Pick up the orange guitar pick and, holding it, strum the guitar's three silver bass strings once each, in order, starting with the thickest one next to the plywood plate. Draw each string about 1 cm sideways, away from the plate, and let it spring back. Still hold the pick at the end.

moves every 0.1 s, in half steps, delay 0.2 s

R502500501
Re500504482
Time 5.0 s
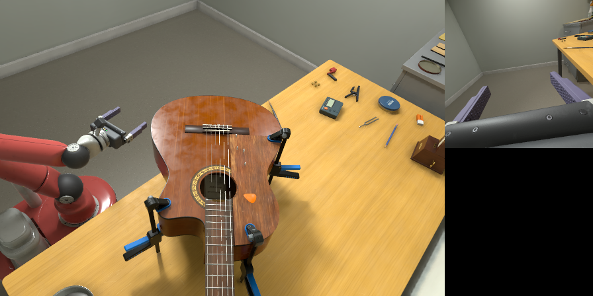C549 R436687441552507585585501448110e319687397

Re499512454
Re502518436
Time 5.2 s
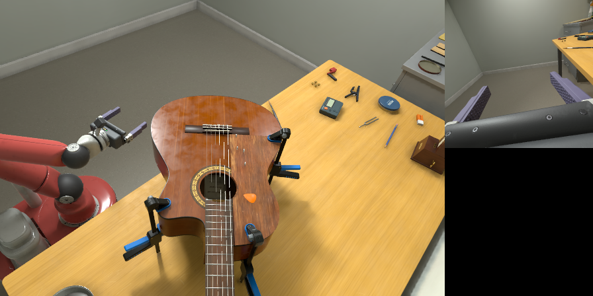C549 R436687441552507585585501448110e319687397

Re505522430
Re508524429
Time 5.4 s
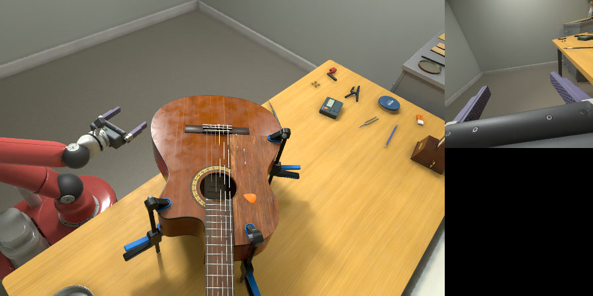C549 R436687441552507585585501448110e319688392

Re512526430
Re516526431
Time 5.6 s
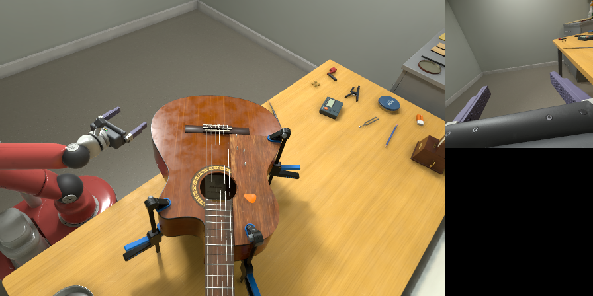C549 R436687441552507585585501448110e319691385

Re518526435
Re519528438
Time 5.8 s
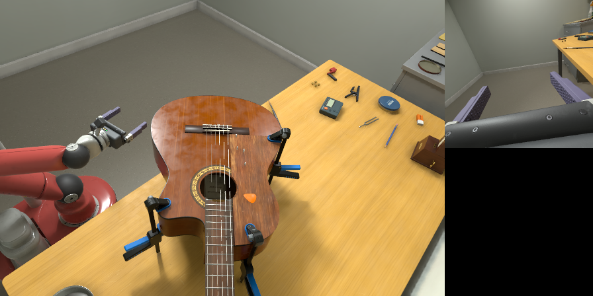C549 R436687441552507585585501448110e321693378

Re522528441
Re524528445
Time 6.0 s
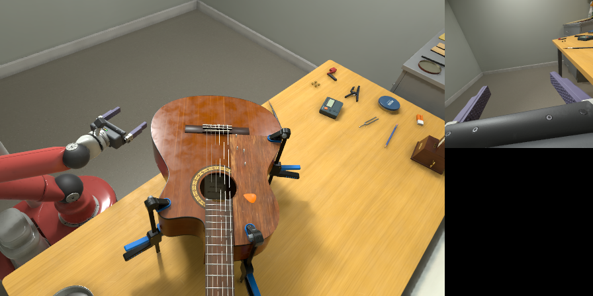C549 R436687441552507585585501448110e322696371

Re525526448
Re526526450
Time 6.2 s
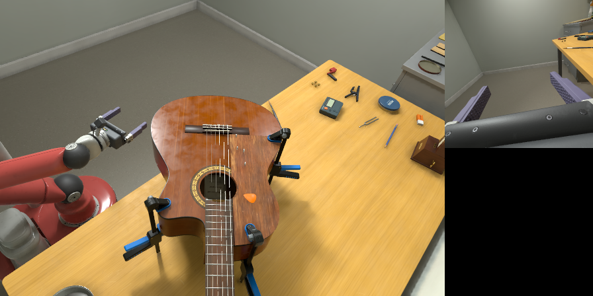C549 R436687441552507585585501448110e325699365

Re526526455
Re526526459
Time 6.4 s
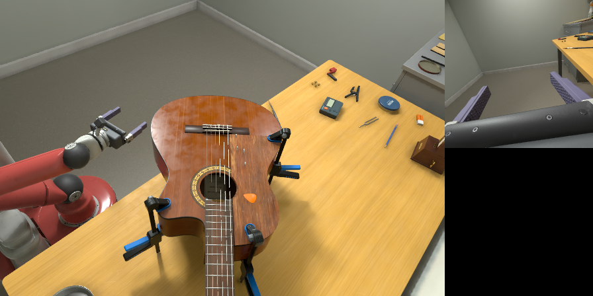C549 R436687441552507585585501448110e327702359

Re526524464
R503494499500504500460e513514480
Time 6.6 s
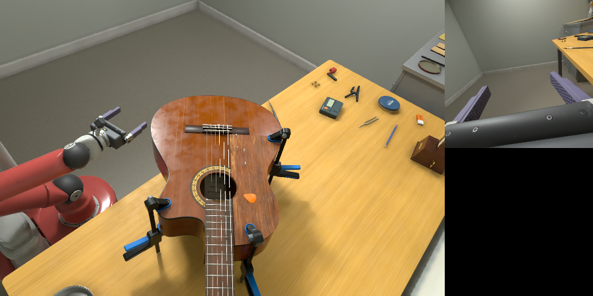C549 R436687441552507585585501448110e330704354

R506474497500518500460e475490523
R507452495500532500460e438468567
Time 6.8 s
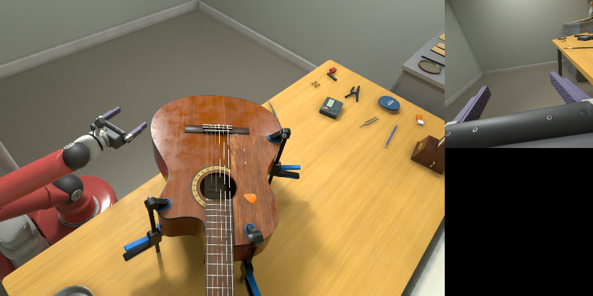C549 R436687441552507585585501448110e333707350

R506438497500538500460e424458598
R508430497500540500460e427458613
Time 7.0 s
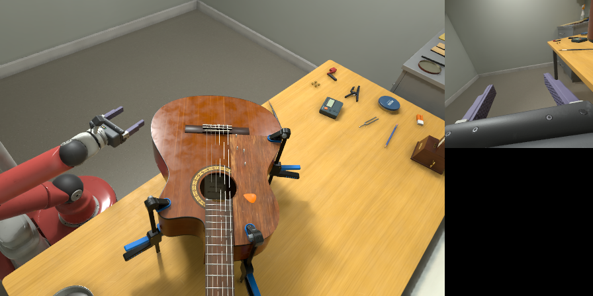C549 R437683441559507580581501441082e332706351

R509426496500540500462
R508422493500538500500
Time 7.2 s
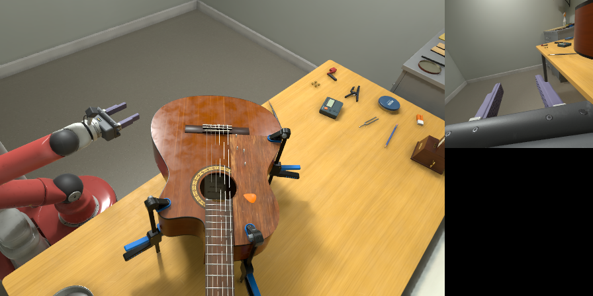C549 R437676440570507571572501430053e324702361

R508418493500538500500
R507426495500534500500e476476614
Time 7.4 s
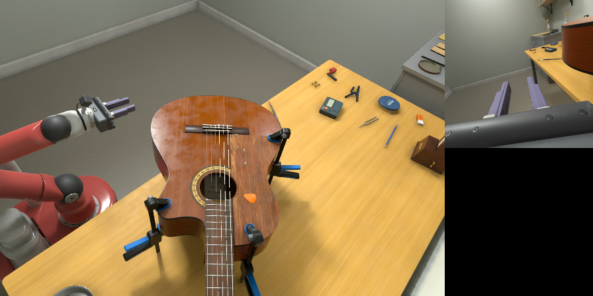C549 R438669439579507561561501421024e317698374

R506458497500520500500
hold
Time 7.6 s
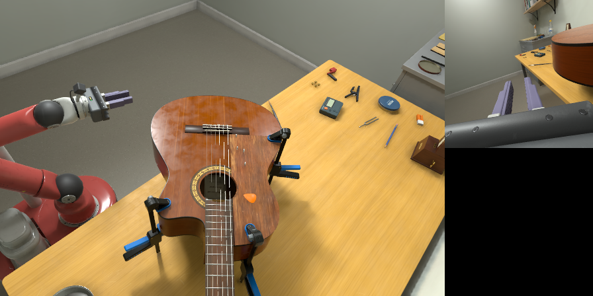C549 R439660439587507549549501413022e312694388

hold
hold
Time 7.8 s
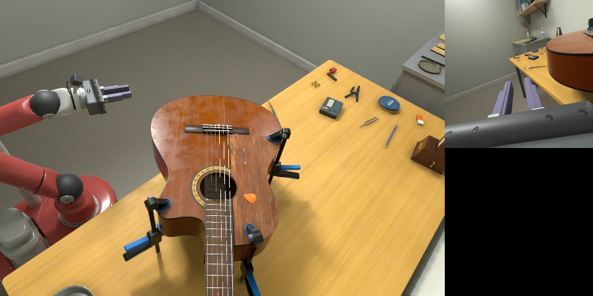C549 R439656438589507544545501410022e312693396

hold
hold
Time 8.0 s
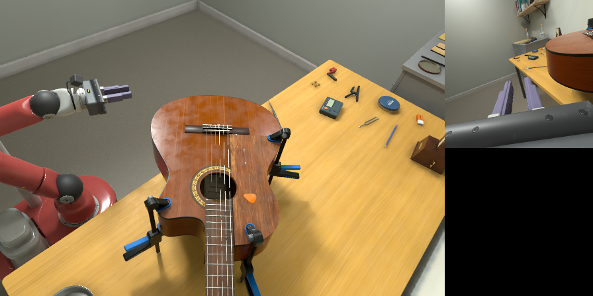C549 R439656438589507545545501411022e312693396

hold
R504500500
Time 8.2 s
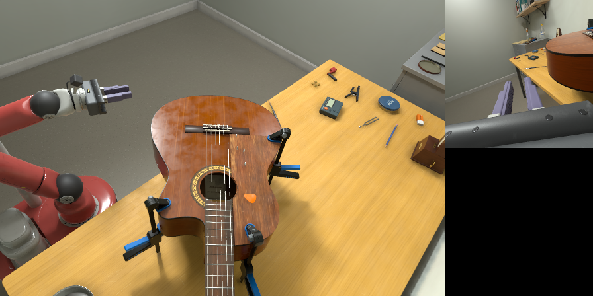C549 R439656438589507545545501411022e311693396

hold
hold
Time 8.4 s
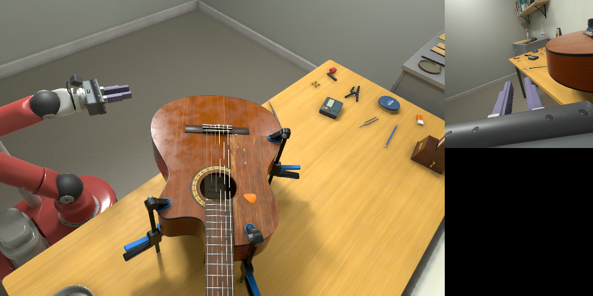C549 R439656438589507545545501411022e311693396

hold
hold
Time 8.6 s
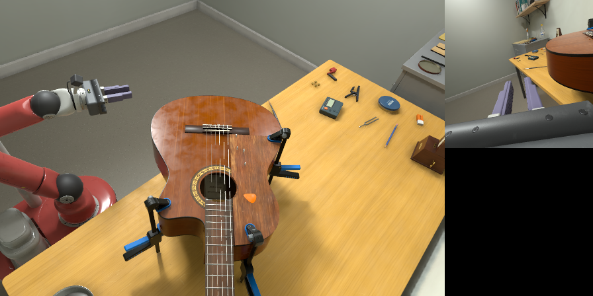C549 R439656438589507545545501411022e312693396

R503490499e499490502
R503476499e499474502
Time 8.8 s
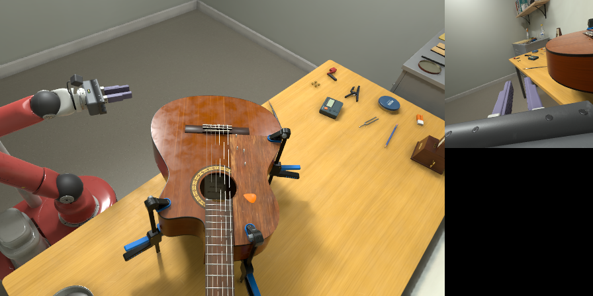C549 R439656438589507545545501411022e312693396

R503460499e500460500
R502450501e502454501
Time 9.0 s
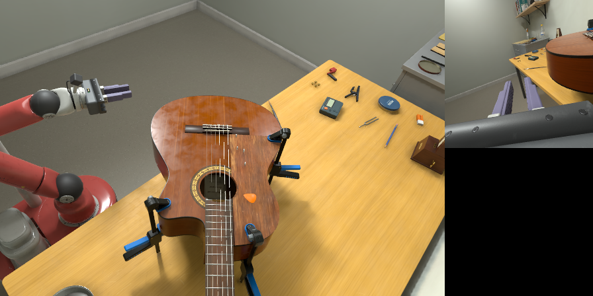C549 R439655438589507545545501411022e312692396

R502446501e503452504
R504450502e503454504
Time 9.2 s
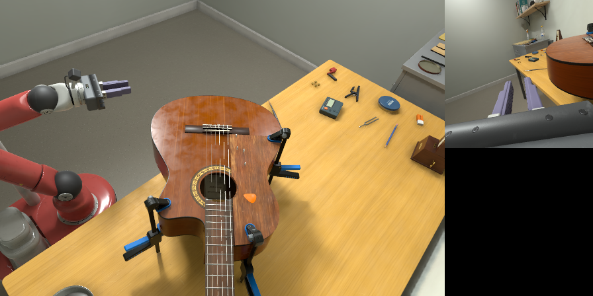C549 R439650438589507545545501411022e312688396

R504456500e502456501
R503458499e500458500
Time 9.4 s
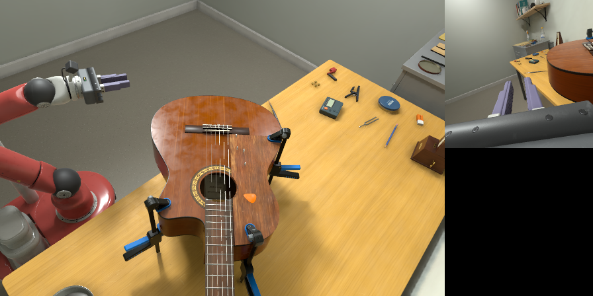C549 R439644438589507545545501411022e312683397

R503460499e498458499
R502460501e498458499
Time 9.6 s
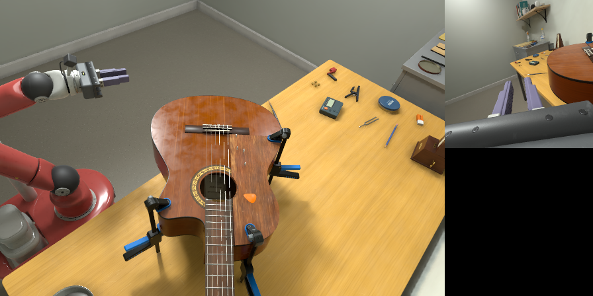C549 R439640438589507545545501411022e312678397

R502462501e498458499
R502470501e496462495
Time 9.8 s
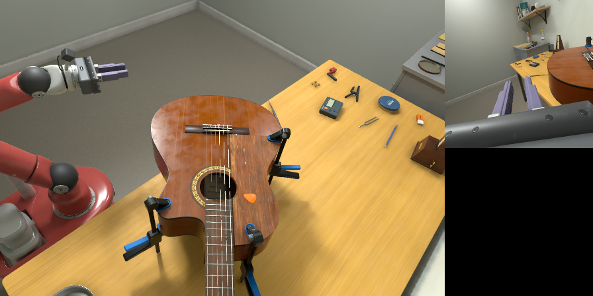C549 R439635438589507545545501411022e312674397

Re497478496
R504498500
